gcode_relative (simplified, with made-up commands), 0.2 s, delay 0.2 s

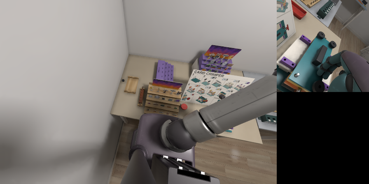R 260 -385 115, 0 0 -100, 0 -100 0, 31, tips 8 20 125, 24 67 126, 6 67 125, -10 41 66, -21 39 60. Base. Camera 0 164 880, 42 8 -90, 19 -98 0

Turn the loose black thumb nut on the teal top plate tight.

G91 G1 X-27.8 Y5.9 Z-0.2 A0.0 B0.0 C0.0 S24.4
